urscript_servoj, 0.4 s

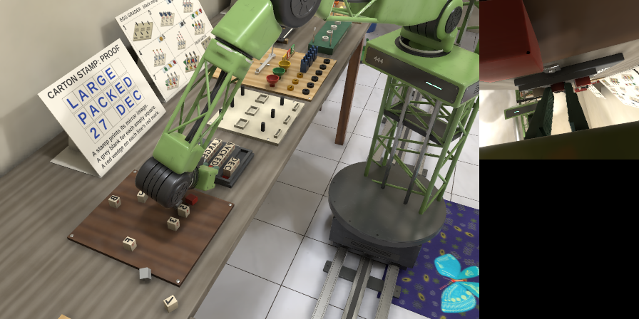R joints -3 68 73 -20 95 -15, 859 -37 851, -76 -39 -52, 46 -89 0, 21. Torso joints 708. Base. Camera 1324 701 1611, -46 -61 -64, -80 60 0
servoj([-0.0587, 1.1876, 1.2699, -0.3570, 1.6599, -0.2665])
rq_move(204)
set_torso([0.708])
set_base([0.000, 0.000, 0.0000])

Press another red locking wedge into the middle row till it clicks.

servoj([-0.0586, 1.1770, 1.2830, -0.3539, 1.6471, -0.2664])
rq_move(228)
set_base([0.000, 0.000, 0.0002])
